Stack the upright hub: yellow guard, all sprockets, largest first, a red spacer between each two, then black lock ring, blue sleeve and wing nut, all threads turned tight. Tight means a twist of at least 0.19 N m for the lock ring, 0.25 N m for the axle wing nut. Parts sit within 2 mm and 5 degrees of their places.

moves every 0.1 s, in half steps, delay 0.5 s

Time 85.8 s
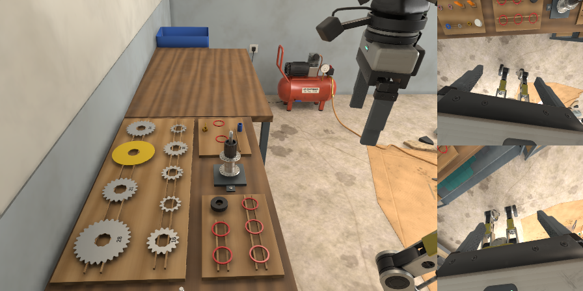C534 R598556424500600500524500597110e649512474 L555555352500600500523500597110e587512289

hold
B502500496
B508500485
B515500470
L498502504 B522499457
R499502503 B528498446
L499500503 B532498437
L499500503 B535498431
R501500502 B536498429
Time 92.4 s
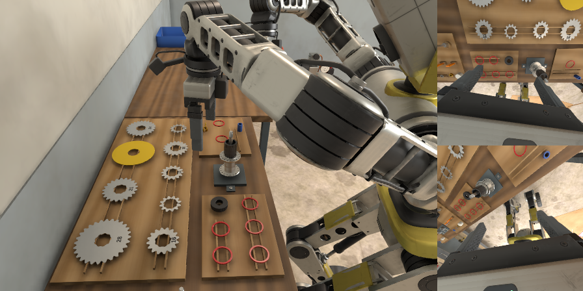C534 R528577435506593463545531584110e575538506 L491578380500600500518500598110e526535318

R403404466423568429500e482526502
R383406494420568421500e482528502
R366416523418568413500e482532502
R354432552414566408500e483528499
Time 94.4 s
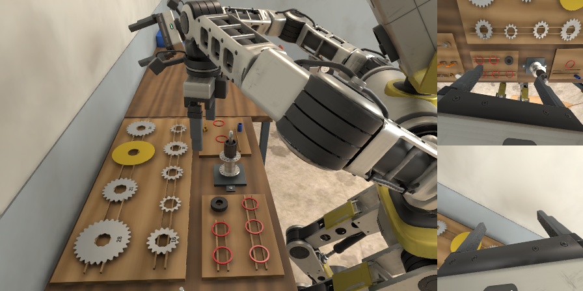C534 R440563463411544489470460587110e555549496 L491577380500600500518500598110e526534318

R523526492479516476500
R517518493486512483500
R509510496493506490500
hold
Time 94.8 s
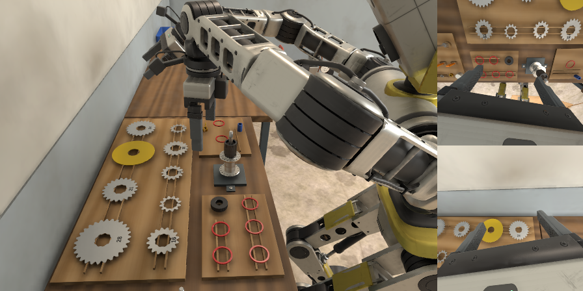C534 R446577463428569489486501599110e552549493 L491578380500600500518500598110e526535318

R500500500499500498500
hold
hold
hold
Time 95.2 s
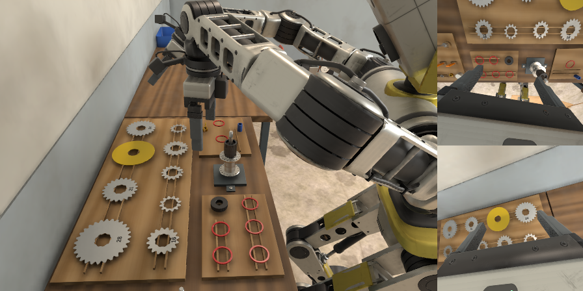C534 R449581461437576487495513599110e551550492 L491577380500600500518500598110e526535318

L501500502
L503500508503496498500
L504502517508492497500
L505502526514486496500e501498502
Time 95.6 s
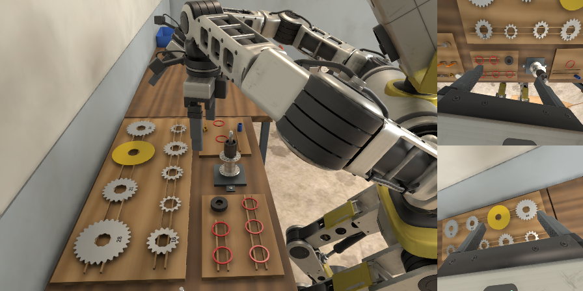C534 R450581461438577486496514599110e551550492 L491577380500600500518500598110e526535318

L509502535519480492500e503496501
L513498544521476488500e501496504
L514496553524470486500e499498506
L515492562528462481500e501498504
L517486568532458476500e501498504
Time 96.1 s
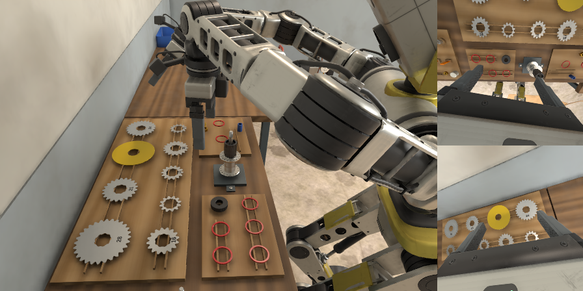C534 R450581461438577486496514599110e551550492 L492578383502600506512494599110e526535318

L514478575534452472500e501496504
L512470579534446465500e501496504
L507462582537442458500e499498506
L500452582539436450500e501498504
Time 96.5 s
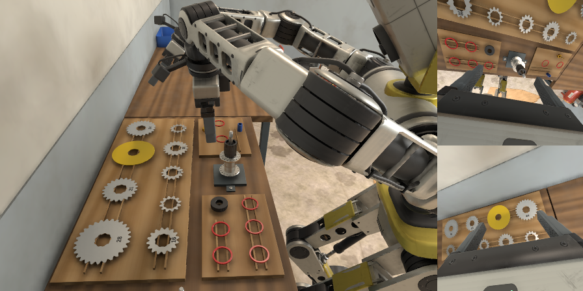C534 R450581461438577486496514599110e551550492 L495577397511595529482473595110e526534319

L491444580540432442500e501496504
L481436575540430434500e502496506
L466430568540428427500e500498507
L451426559543428421500e500498507
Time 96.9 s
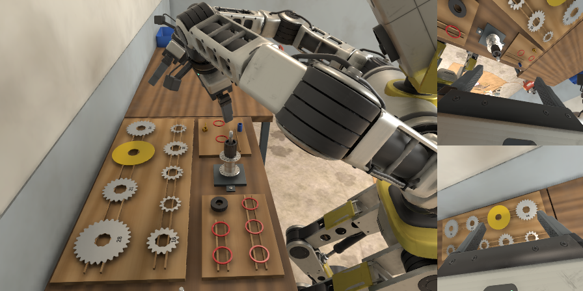C534 R450581461438577486496514599110e551550492 L497571412516582555443462573110e526533321

L437424550544428415500e498498508
L426428537547428408500e498498508
L417434524551432403500
L410442512554434401500
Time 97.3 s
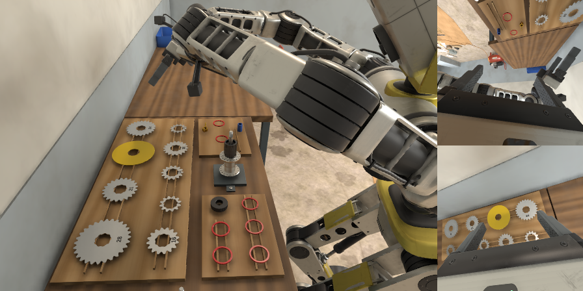C534 R450581461438577486496514599110e551550492 L493557429512553584403488521110e526532323

L406456500556436400500
L407472487559440401500
L410490476561442401500
L416512468560442402500
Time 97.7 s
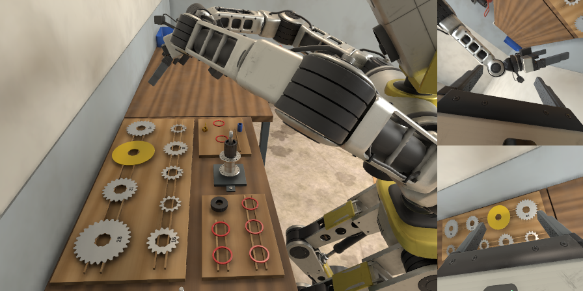C534 R450581461438577486496514599110e551550492 L477541438486519597420556477110e526532325

L426530461559442405500e494506513
L438546455560444409500e494506513
L450558451557444416500e494508513
L464568450552444419500e494508513
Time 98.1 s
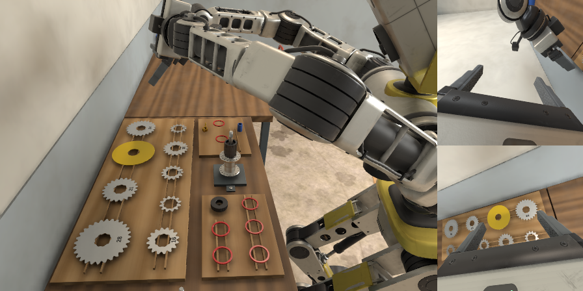C534 R450581461438577486496514599110e551550492 L457534436449503586494600493110e524533328

L479574451546444426500e494506513
L493578454542444433500e494506513
L505576458536446439500e494506513
L515572461533448444500e496504512
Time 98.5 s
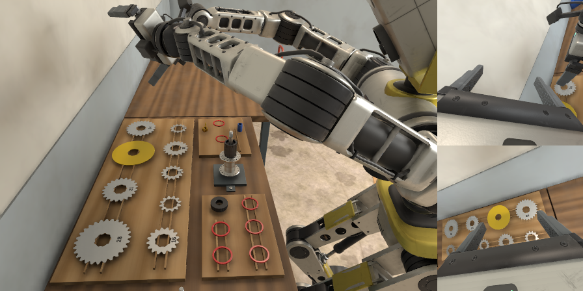C534 R450581461438577486496514599110e551550492 L443544426422516560551573546110e523535331

L523566466527452451500e498504511
L528560469522456457500e497506509
L530552473516460463500e497504509
L529542478513466469500
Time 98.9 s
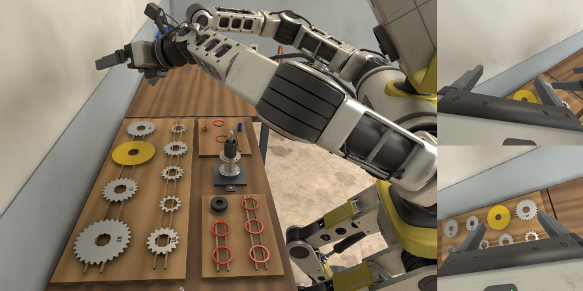C534 R450581461438577486496514599110e551550492 L441563414418547532544517588110e522537333

L527534482509472474500
L522528486505478479500
L517518489504484485500
L510510493502490492500
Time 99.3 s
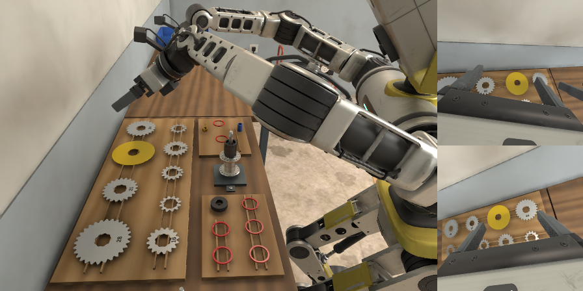C534 R450581461438577486496514599110e551550492 L446574408427566517518494598110e521538335

L505504497501494497500
hold
L500500500
hold
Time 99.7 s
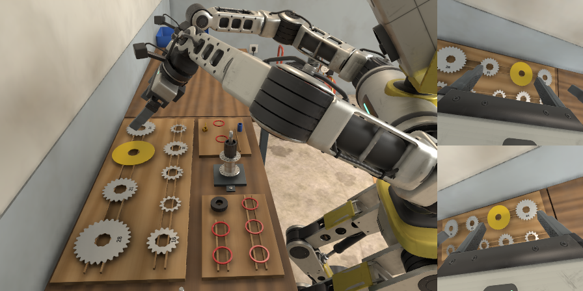C534 R450581461438577486496514599110e551550492 L452580405436576509498486599110e521539336

R500500500500500500460 L500500500500500500460
R496512498500500500460 L495512503500500500460
R491528494500500500460 L487528506500502500460
R481552489500500500460 L478552510500502500460
R472572483500500500460 L471574515500500500460e485534524
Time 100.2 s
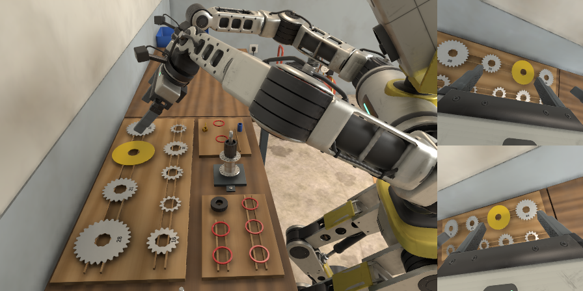C534 R450581461438577486496514599110e551550492 L452581405436577508495486599110e521539337

R467586479500500500470 L467586520500500500469e485542532
R467592479e471540471 L465590519e483552536
R467590479e473542467 L465590519e486556536
R467586479e473546463 L466586518e488558537
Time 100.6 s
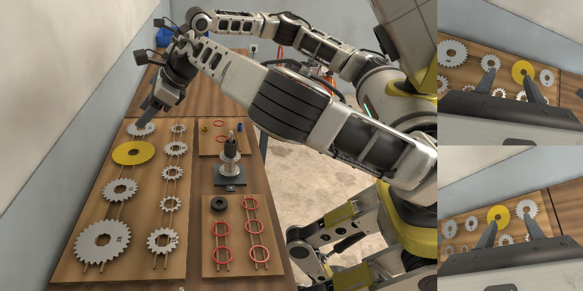C534 R448585461438577486496514599040e549553491 L450585406437577508496486599043e519542338

R473574482 L472574516e493550533
R481554486 L479554512
R488530493 L488530508
R496512498 L497512502
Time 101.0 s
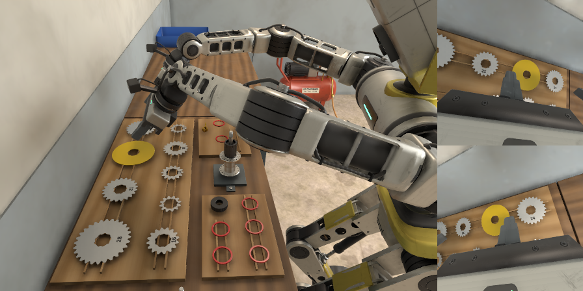C534 R441604456438577486496514599000e543562484 L443604410437577508496486599000e515553346

hold
hold
hold
hold
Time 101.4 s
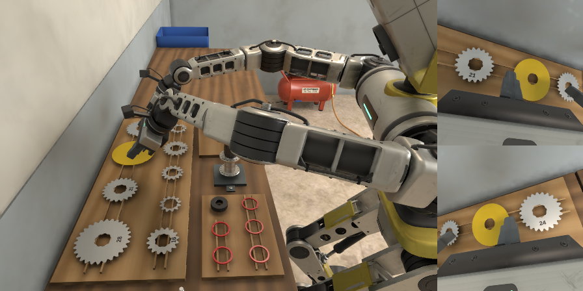C534 R435619452438577486496514599000e539569477 L437619413437577508496486599000e514562352

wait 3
R485518503501500502500 L485518503
R472536505 L473538503502500499500
R478546503 L479546504
R489540502 L489538502500500500500
R498524497 L497522507
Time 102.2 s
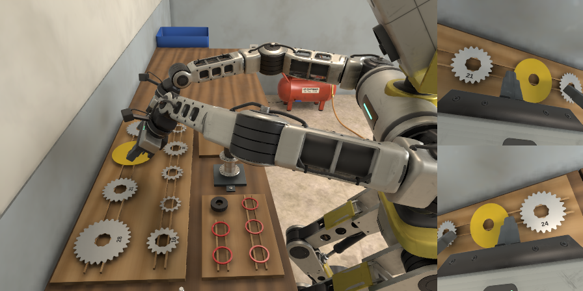C534 R435620452438577486496514599000e539570477 L437620413437577508496486599000e514562352

R499508488 L498510511
R499500488 L499500513
R499498488 L499500510
L502500511
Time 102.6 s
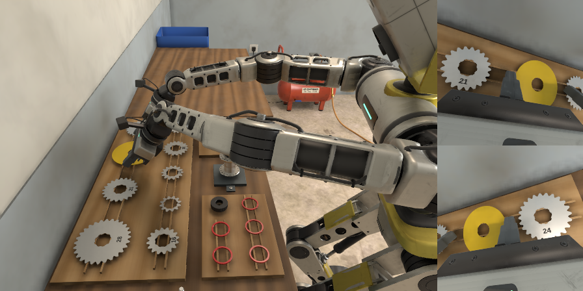C534 R431628453437577487496514599000e536577470 L433628414437577509496486599000e515570357

R502496489 L504496509
R502476489 L503476508
R504450488 L504450507
R518426483 L519428504e498446475
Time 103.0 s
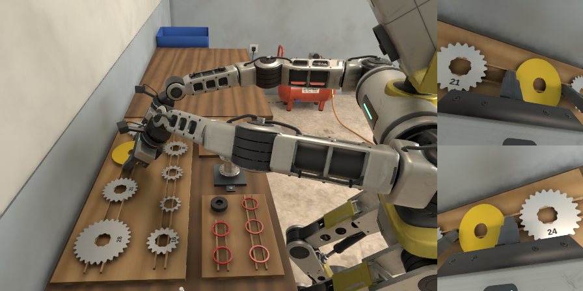C534 R431629452437577487496513599000e536577469 L432629415437577508496486599000e515572360

R536418478e520434552 L539416498e498426458
R560428472e532428563 L562426492
R581446467 L582444486
R592458465 L590456483
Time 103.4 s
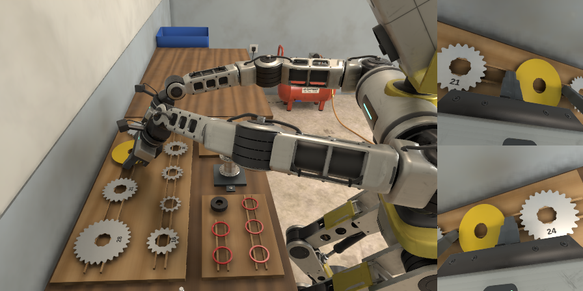C534 R431624452437577488496513599000e536574471 L432624415437577507495487599000e515569359

R595460463 L593456481
R595460463e545454542 L596458481e519446446
R595460463e543456536 L596458481e524448453
R597460461e542462530 L596458481e524454457
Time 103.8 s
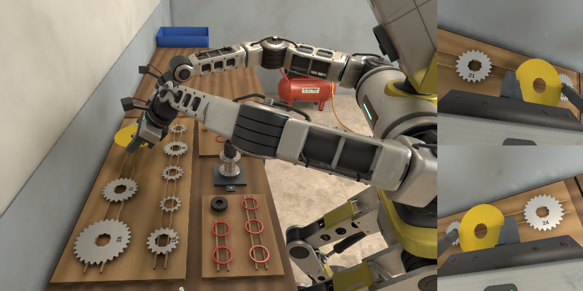C534 R441610449437577488497512599000e543560484 L442610412437577507495487599000e515553347

R597460461e539466527 L596458481e525458459
R597466461e537472523 L598466480e526462463
R600476462e535476520 L599474479e525468466
R601488461e533480517 L601486478e523474473
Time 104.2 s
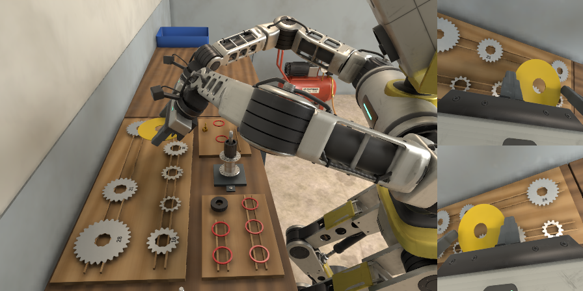C534 R461601443437576488497512599000e554550494 L462601407437577507495487599000e519541334

R600498462e526486514 L599498479e520478479
R584504468e518490509 L584504485e515482487
R563506472e512490504 L563504489
R537504480e506496501 L535502495
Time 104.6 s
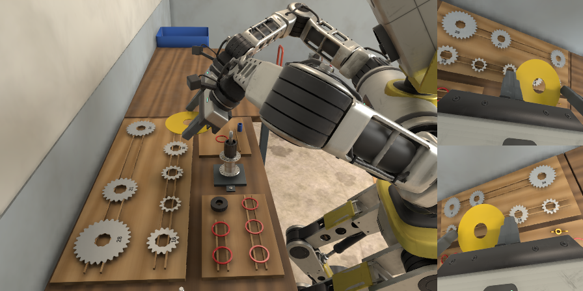C534 R482594437437577489497512599000e562543500 L483593401437577507495487599000e525533326

hold
hold
hold
hold
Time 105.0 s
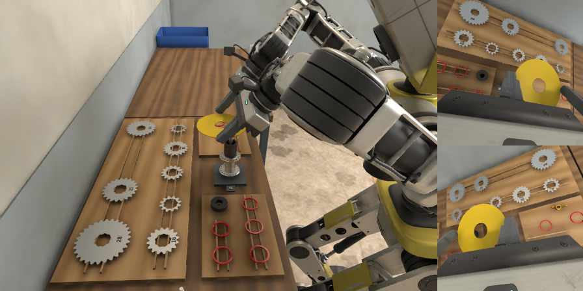C534 R501593431437577489497512599000e567540502 L502593395437577507495487599000e529529323

hold
hold
R503514491504498499500 L503524508512502499500
R504530488513498501500 L503550508519502499500
R502534484514498500500 L501556504520502501500
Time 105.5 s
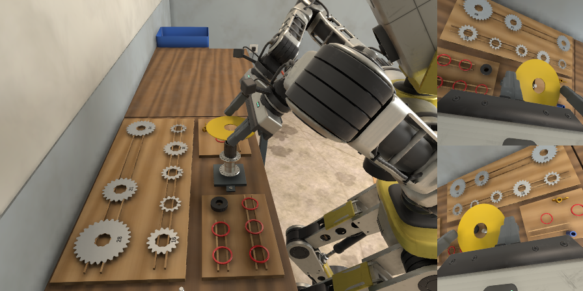C534 R504594430437577488497512599000e567540502 L505593394437577507495487599000e529529323

R503532486512498499500 L502548506518502502500
R502520489508496502500 L503532508514502500500
R502510489506496501500 L501516509512502499500
R502504492 L501504512
R501502494497498499500 L502498513
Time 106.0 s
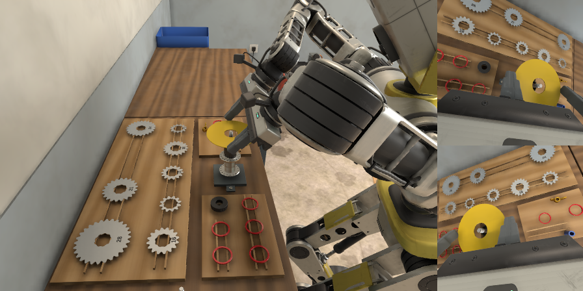C534 R504599430437578495497504600000e563540498 L505602394437576513495479598000e526534321

R502506496490498499500 L500494514497504502500e501488516
R503512493483498499500 L499492510491504501500e504480524
R502518492480498499500 L501490509488502501500e504482524
R502518492483498499500 L501494509488502501500
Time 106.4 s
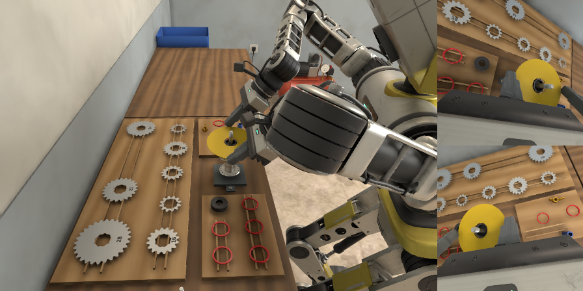C534 R504602430437578500497497600000e561539496 L506607394437576518495473596000e524538319

R503514491 L500498507
R502510489493496500500 L500502507500502500500
R502514489 L500512507
R502520489 L499518510
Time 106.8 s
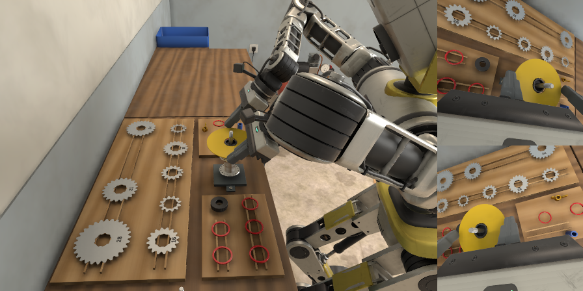C534 R504604430437577494497506600000e562543499 L506606394437577512495481598000e524535323

R502522489 L501520509
R502522489e490506492 L501520509
R502522489 L501522509
R502520489 L501520509
